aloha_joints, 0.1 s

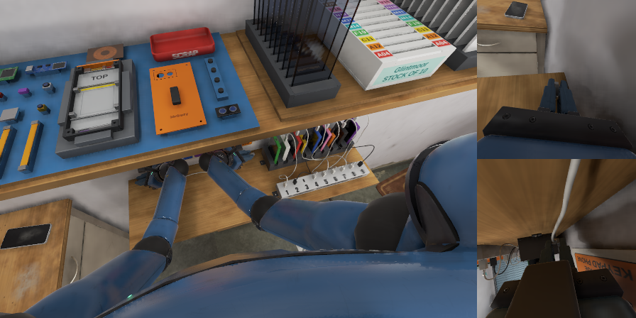R joints -24 22 55 -57 -89 -73, 566 -201 41, 25 -81 -53, 96 27 3, 15. L joints -16 17 62 -59 -83 -81, 569 273 42, 25 81 -53, 96 -29 1, 11. Torso joints 819. Base. Camera 98 -18 839, 50 -14 -86, -27 -96 0
[-0.278, 0.300, 1.087, -1.022, -1.451, -1.414, 0.12, -0.426, 0.385, 0.956, -0.994, -1.553, -1.270, 0.16, 0.819, 0.000, 0.000, 0.000]

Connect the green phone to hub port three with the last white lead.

[-0.311, 0.265, 1.332, -0.862, -1.602, -1.535, 0.00, -0.437, 0.240, 1.270, -0.999, -1.646, -1.246, 0.00, 0.819, 0.000, 0.000, 0.000]
